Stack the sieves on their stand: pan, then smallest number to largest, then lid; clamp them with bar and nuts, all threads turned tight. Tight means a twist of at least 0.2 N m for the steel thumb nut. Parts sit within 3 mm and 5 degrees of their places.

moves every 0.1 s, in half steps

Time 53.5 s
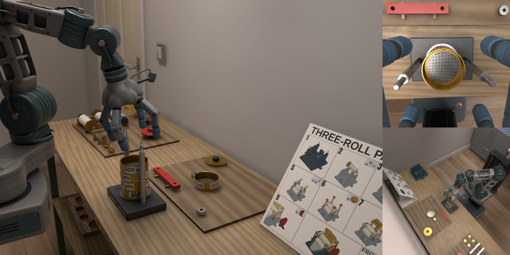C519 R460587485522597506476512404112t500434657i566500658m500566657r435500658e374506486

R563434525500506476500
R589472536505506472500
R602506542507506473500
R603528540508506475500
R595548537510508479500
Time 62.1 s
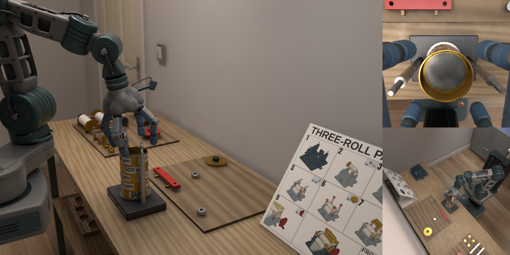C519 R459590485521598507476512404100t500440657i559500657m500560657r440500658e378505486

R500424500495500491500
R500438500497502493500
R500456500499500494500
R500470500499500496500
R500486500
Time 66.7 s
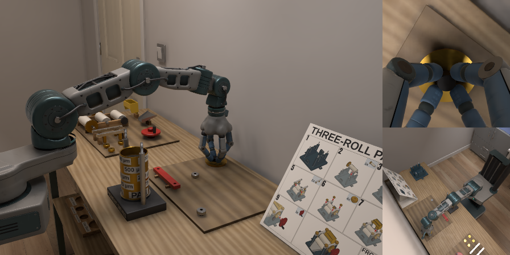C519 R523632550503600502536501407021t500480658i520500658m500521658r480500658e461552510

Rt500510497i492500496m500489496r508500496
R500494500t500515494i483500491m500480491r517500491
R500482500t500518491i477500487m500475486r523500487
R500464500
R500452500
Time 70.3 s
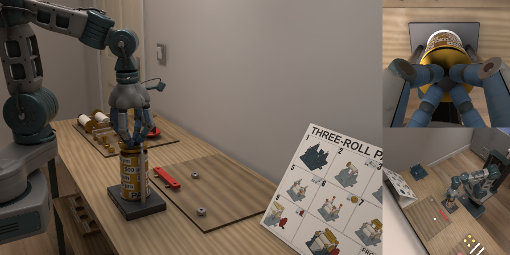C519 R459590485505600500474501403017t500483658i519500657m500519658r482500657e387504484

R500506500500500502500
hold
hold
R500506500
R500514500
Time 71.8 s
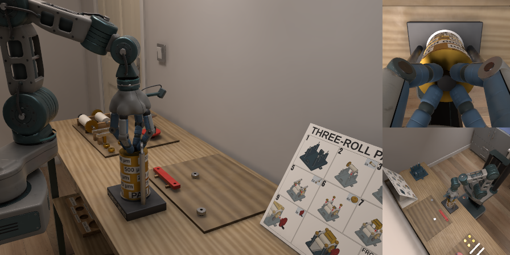C519 R459595485503600500475500403021t500481659i520500658m500521659r480500658e389504484

Rt500489499i510500499m500510499r490500499
R500492500500500498500t500478499i522500500m500522499r478500500
R500468500501500492500t500478499i522500500m500522499r478500500
R498442500500500486500m500515499
R499418506500496478500t500494500i507500500r493500500
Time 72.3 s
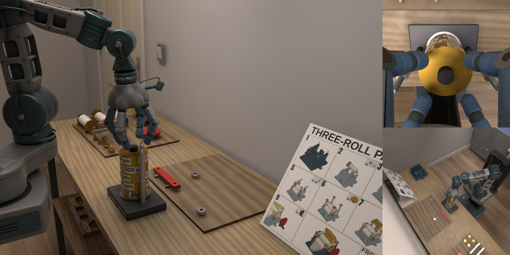C519 R459588485509600500475502403067t500457657i542500658m500543657r458500657e384504484

R502412514501488472500m500502500
R506436523500478474500
R511468530500472478500
R516492537498468479500
R515502541497466481500
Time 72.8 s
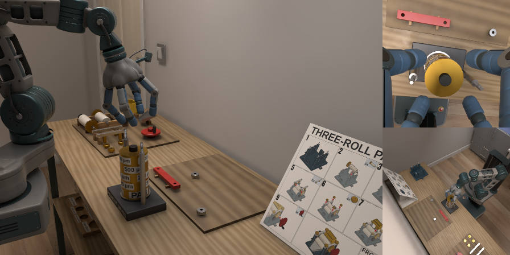C519 R462574491531595504496506400070t500455658i544500658m500545657r456500657e370507483

R514506539495466481500
R516506539495466481500
R514510537493466483500
R514516537491466482500e496496499
R515526533488466486500
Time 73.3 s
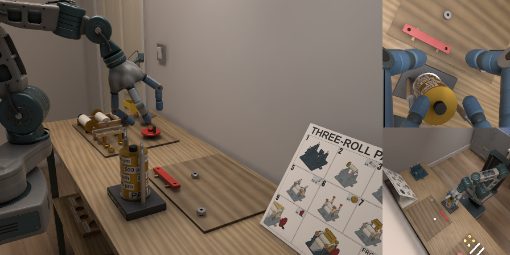C519 R465576501542590510524499403070t500455658i544500658m500545657r456500657e368506482

R511532530488466488500
R511540528485466491500
R510546526485466495500
R510552524484466497500
R511556520484466499500
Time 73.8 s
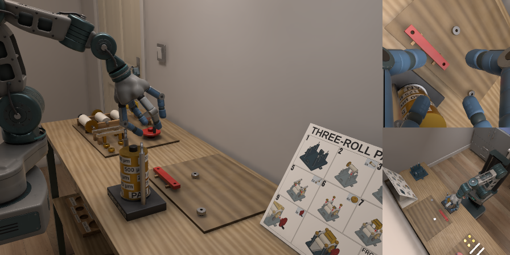C519 R469586509546588513553484417070t500455658i544500658m500545657r456500657e374505482

R505564517482464501500
R504578515484464501500r495500500
R504578513488464498500r492500500
R505560517488464498500r496500500
R507560519486464500500r499500500
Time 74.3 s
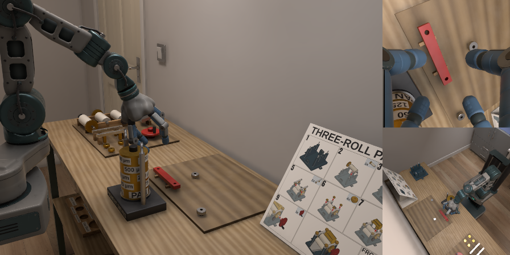C519 R471604515540591512579473444070t500455658i545500658m500545657r454500657e389504486

R511558520486466500500r501500500
R507552517488470500500
R505544515490474500500
R504532511494480501500
R503520507496486501500
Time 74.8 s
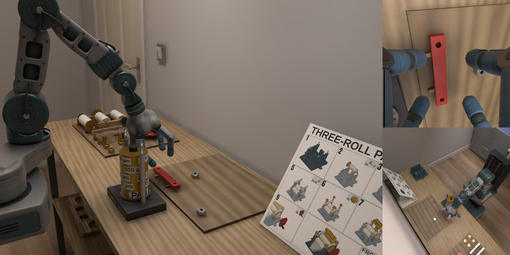C519 R473617519536593511590469470070t500455658i545500658m500545657r455500657e402506491

R502510502
hold
R500500500
hold
R502502498500500502500t500505500i495500500m500495500r505500500
R514516490496500511500
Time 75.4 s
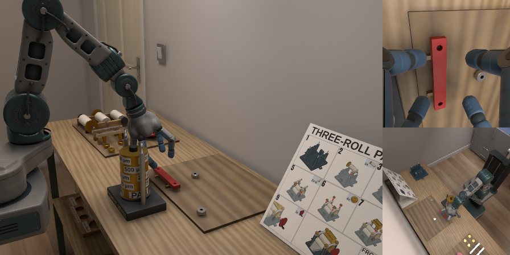C519 R473619520535593511591469473070t500455658i544500658m500545657r455500657e404506492

R525532482492500523500t500505500i494500500m500495500r505500500
R532544479491500531500t500505500i494500500m500495500r505500500
R528546480491500531500t500505500i495500500m500495500r505500500
R518542487491500527500t500505500i495500500m500495500r505500500
R511534494494500521500t500505500i495500500m500495500r505500500
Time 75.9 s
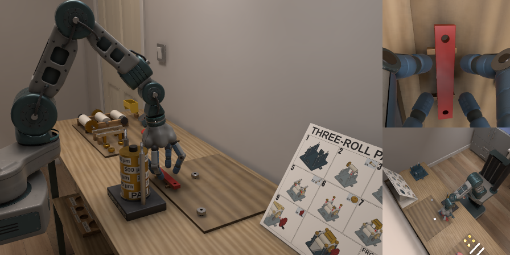C519 R478628515514599504596488474054t500464658i536500658m500537657r463500657e424512495

R505524497t500505500i495500500m500495500r505500500
R500516498t500505500i495500500m500495500r504500500
R498506500500500500500t500505500i495500500m500495500r505500500
R500502500t500505500i495500500m500495500r504500500
Rt500503500i494500500m500495500r504500500
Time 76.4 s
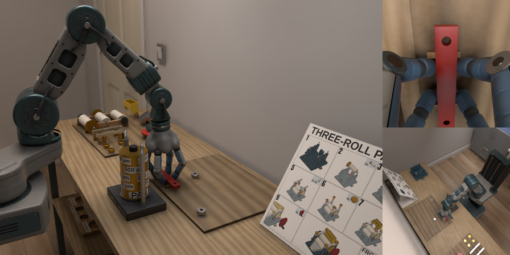C519 R479633515507600502597494475039t500471658i529500658m500529658r470500657e429515496

Rt500500499i499500500m500500499r505500500
Rt500505498i493500497m500494498r505500498
Rt500511496i484500493m500485494r513500494
R500498500t500516494i476500489m500477490r521500490
R500490500t500515493i476500488m500478489
R500480500m500479490
R500464500r520500490
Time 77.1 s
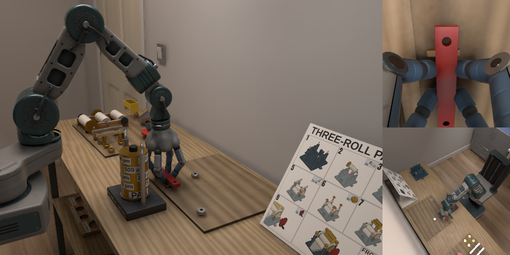C519 R479631514507600502597494475033t500474657i526500657m500526657r473500657e428514495

R500452500t500514494i478500489
R500450500
R500458500
R502476500
hold
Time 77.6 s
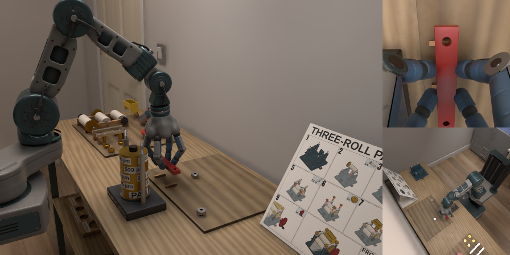C519 R479621514507600502597494475033t500474657i526500657m500526657r474500656e422510493

R500498500
hold
R498494498
R491478484
R479456470
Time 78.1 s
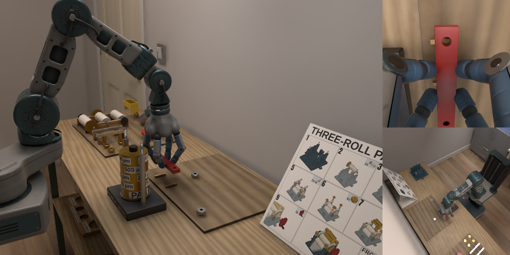C519 R478619513507600502597494475033t500474657i526500657m500526657r474500656e420509492

R467432456500500502500
R461418446
R457412442
R455412442
R457412442497500504500e422496484
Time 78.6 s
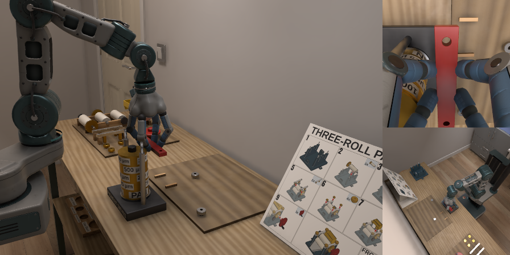C519 R468598500507600503597494475033t500474657i526500657m500526657r474500656e399504483

R459414442e430500492
R459426446
R464444451
R476478465499500504500
R487504482
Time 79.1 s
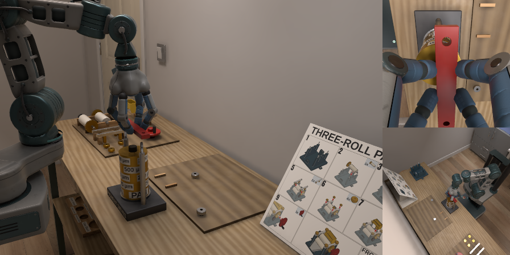C519 R459582487506600502597495475033t500474657i526500657m500526657r474500656e384505482

R495512491
hold
R500500500
hold
hold
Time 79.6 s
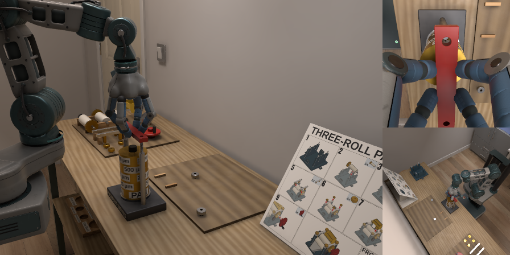C519 R458583486504600502597496475033t500474657i526500657m500526657r474500656e385505482

hold
R500506500
R500512500
R500512500
R500508500
R500506500
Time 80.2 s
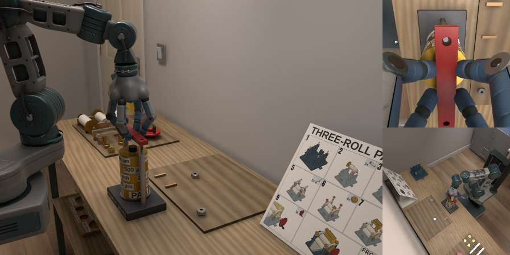C519 R458586486504600502597496475033t500474657i526500657m500526657r474500656e385505482

hold
Ri477499489m501479490r520499491
hold
hold
R500510500
R500520500
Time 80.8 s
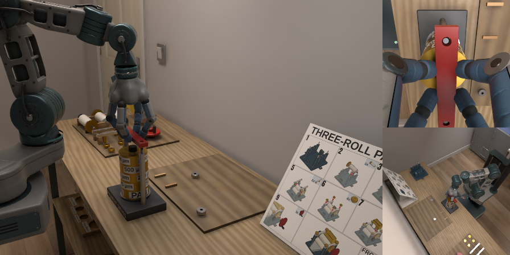C519 R458588486504600502597496475033t500474657i526500657m500526657r474500657e385505482

R500524500
R500520498
R498518498
R500514500
hold
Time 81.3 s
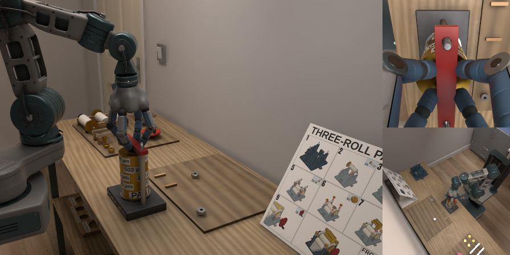C519 R458593486504600502597496475033t500474657i526500657m500526657r474500657e387505482

Rt500513494i477499488m501479490r520499490
R500500500i477499488m501479490r520499490
Rt500513495i477499488m501479490r520499490
Rt500510496i482499492m501484493r515499493
Rt500503499i494500498m500495498r505500498
R500498500t500499500i501500500m500501500r499500500
Rt500497500i503500500m500503500r497500500
Rt500495500i505500500m500505500r495500500
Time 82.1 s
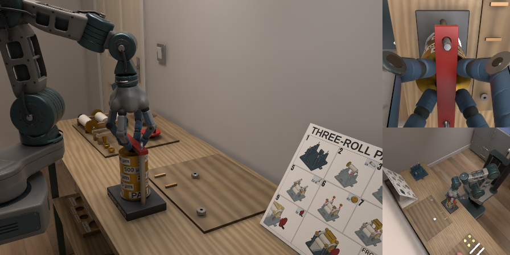C519 R458592486504600502597496475039t500471657i529500658m500529657r471500657e387505482

R500498500t500489500i512500499m500511500r489500500
R500492500t500489500i512500499m500511500r488500500
R500470500499500492500t500494500i507500499m500507500r493500500
R500444498499500484500i502500500m500502500r498500500
R505424495498494477500
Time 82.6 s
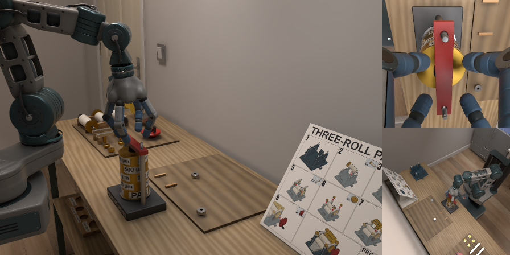C519 R459584486513599501596488475059t500461657i540500657m500539657r460500657e381506482

R514422492497486473500
R526448488492476476500
R533476483489470480500
R540496483489466484500
R540502481488466486500
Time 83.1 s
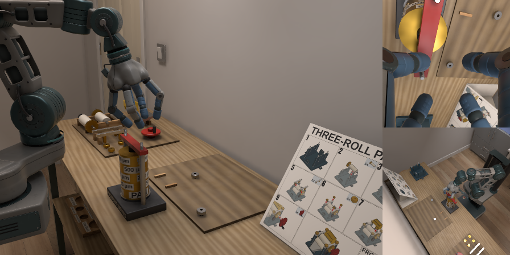C519 R467575482531595500595469501058t500461657i539500657m500539657r461500657e374508482

R540502483486466485500
R540502481484468485500
R540504481484468487500
R540504481484468487500
R538506482482468487500
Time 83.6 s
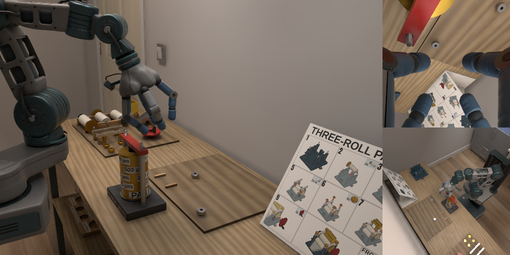C519 R478575477543590498585460534058t500461657i539500657m500539657r461500657e378508481

R535508484482468489500
R535514486481468491500
R535520484481468493500
R531524485480466497500
R526528488482466499500
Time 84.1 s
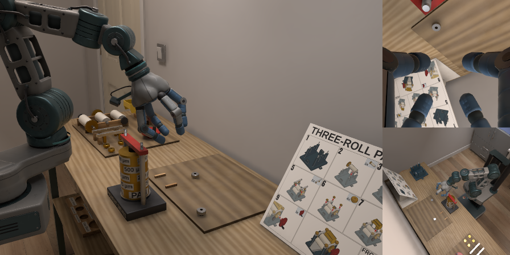C519 R487580473549587497567465565058t500461657i539500657m500539657r461500657e385507480

R524534490481468503500
R522540490481468505500
R520542491483466507500
R520544491483466507500
R519544493483468507500
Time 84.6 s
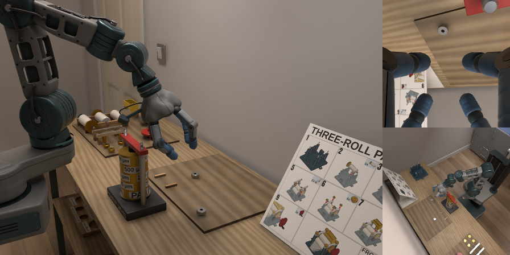C519 R492590471545589497547479586058t500461657i539500657m500539657r461500657e396505478

R517544493484468507500e549496496
R518544491484466507500
R518544491484466507500
R520544491484466507500
R520544491486466508500
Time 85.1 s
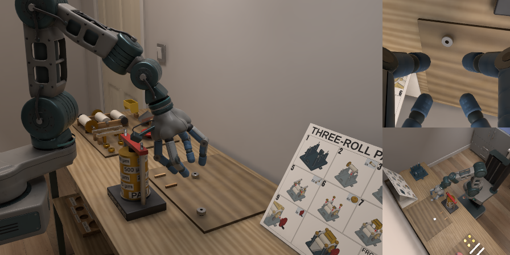C519 R498603469539592497516497599058t500461657i539500657m500539657r461500657e410504476

R519544493486466508500
R520544491486466508500
R519544493486464508500
R517544493486466508500
R516538493489470506500
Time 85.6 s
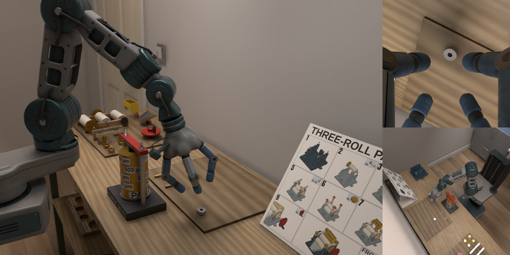C519 R502614467533594497487508599058t500461657i539500657m500539657r461500657e426506473

R513532494491474505500
R511522496495480503500
R507514497497488504500
R502506498498494502500
R500502500
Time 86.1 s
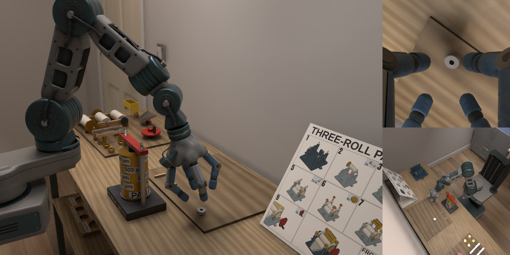C519 R505620466531595497471513595058t500461657i539500657m500539657r461500657e433508471

hold
hold
R506516499502500513500t500504500i496500500m500496500r504500500
R513534498503500527500
R517546497504500533500t500504500i496500500m500496500
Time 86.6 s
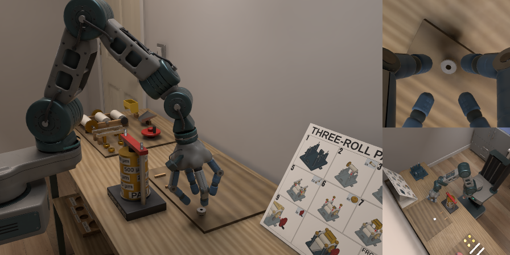C519 R506625466518598498470508595052t500464657i536500657m500536657r464500657e439510470

R513546498503500531500t500504500i496500500m500496500r504500500
R508540499504500525500t500504500i496500500m500496500
R506536499502500521500t500504500i496500500m500496500r503500500
R502526498502500513500t500504500i496500500m500496500r503500500
R500516500t500504500i496500500m500496500r503500500
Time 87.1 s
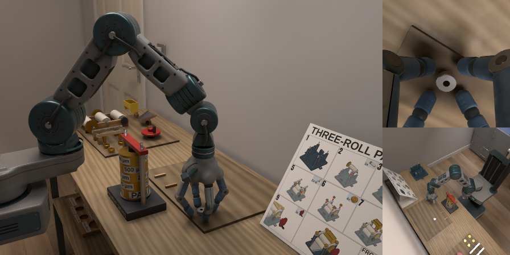C519 R507634465499600500469500595041t500470657i531500657m500530657r468500657e455518467

Rt500504501i496500501m500496501r503500501
Rt500504501i496500501m500496501r503500501
Rt500505500i496500500m500496500r504500500
Rt500506500i494500500m500494500r505500500
Rt500506500i494500500m500494500r505500500
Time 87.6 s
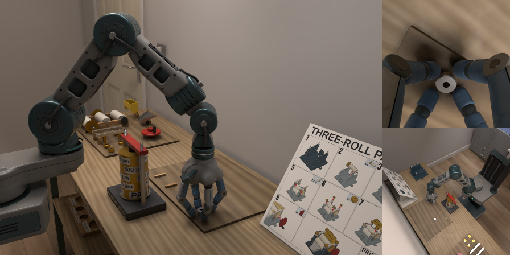C519 R507634465500600500469500595027t500478658i524500658m500524658r474500657e456518467

Rt500505500i495500500m500495500r505500500
Rt500506500i495500500m500494500r505500500
Rt500501500i494500500m500499500r505500500
Rt500500499i499500500r505500500
R500494500t500504499i498500499m500496499r501500500
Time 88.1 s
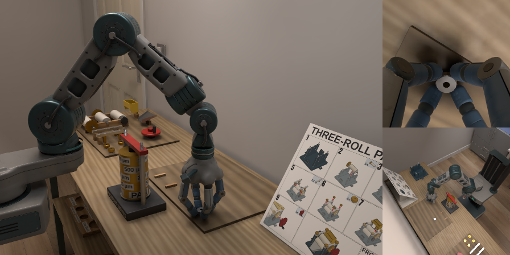C519 R507634465500600500469500595023t500480658i520500659m500522659r479500658e456518467

R500482500t500510496i489500495m500487495r509500496
R500464500t500515493i480500489m500479489r517500490
R500452500t500517491i475500486m500474485r523500487
R500450500i477500487r521500488
R500458500m500475486
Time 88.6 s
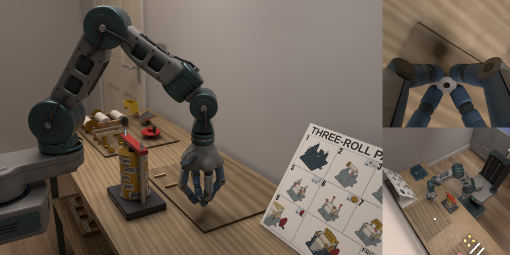C519 R507624465500600500469500595019t500482658i519500658m500520658r480500657e450514467

R500476500t500514493i480500490m500478489r517500491
Rt500512495i484500492m500482491r514500493
hold
hold
R493484503499494494500t500512494
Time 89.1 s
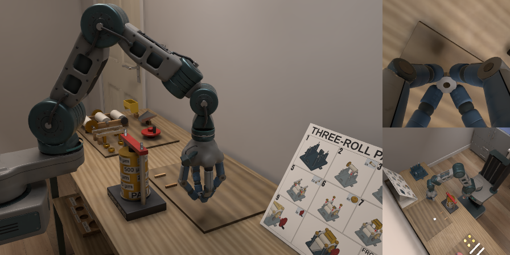C519 R507622465500600500469500595019t500482658i519500658m500520658r480500657e449513467

R485464505500486488500
R474446510499478482500
R470436511498474479500
R470432511496472477500e399472519
R470432511494472477500t500513494i482500491m500480490r515500492e397480521
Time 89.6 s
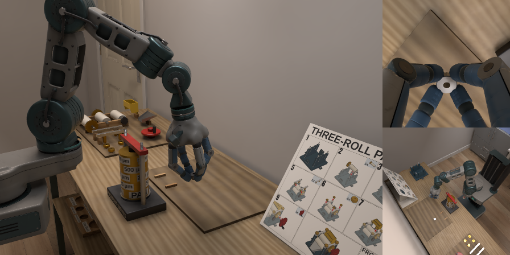C519 R501606468519598500450510586019t500482658i519500658m500520658r480500657e429506470

R469432513494472479500t500512494i483500491m500481490r514500493
R470432511492472478500t500513494i482500491m500480490r515500492
R470432511492472478500t500514493i480500489m500478488r518500491
R467432513490472478500t500516492i478500488m500476487r520500489
R462434518489470482500i477500487m500475486r521500489
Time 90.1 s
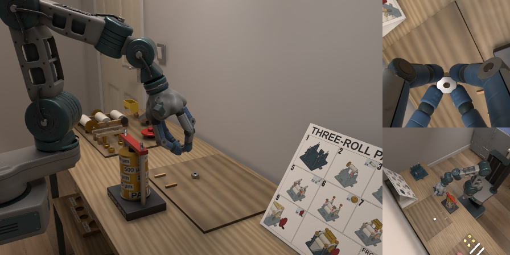C519 R493588471540592500433529569019t500482658i519500658m500520658r480500657e401505473

R453436524486470487500
R444444533486470498500
R434456541487468506500
R433472545487470516500
R433484547488474524500
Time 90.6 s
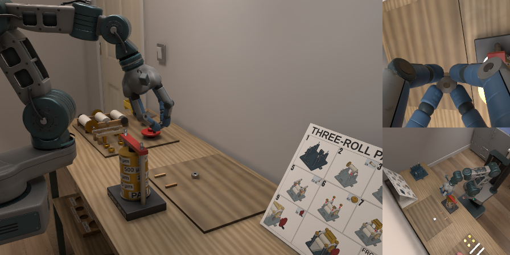C519 R478576480539592501418534546019t500482658i519500658m500520658r480500657e381510474

R435494548491476529500e498492502
R435498548495478532500
R435502546494478534500
R438502544495478532500
R444504541497482528500
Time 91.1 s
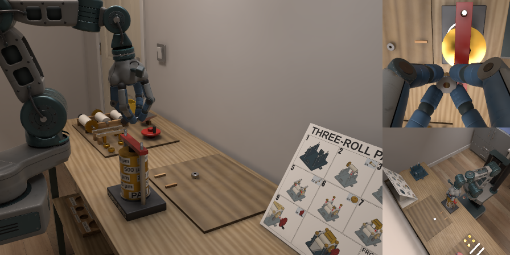C519 R460576492514599500404514525019t500482658i519500658m500520658r480500657e381508473

R453506535500484524500
R467510525501488518500
R481512515500494512500
R491510507499498508500t500514493i480501489m501478488r517501491
R498504502t500512494i484501491m501481490r514501493
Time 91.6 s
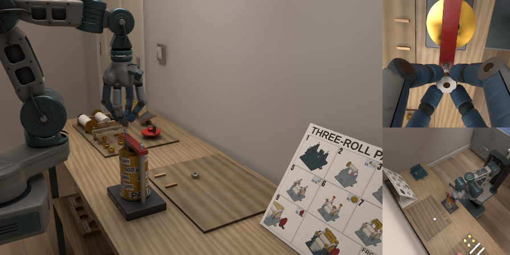C519 R452578497500600499401500516019t500482658i519500658m500520658r480500657e384507474

Rm501481490r514501493
R500500500502500500500m501481490
R500500500i483501492m501481490r514501493
hold
R500502500
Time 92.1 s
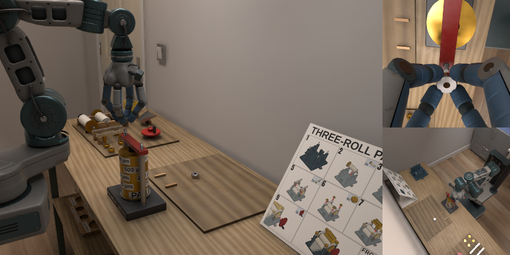C519 R452578497500600500401500516019t500482658i519500658m500520658r480500657e384507474

R498510502
R496520501
R498524500
R500524500
R500520500
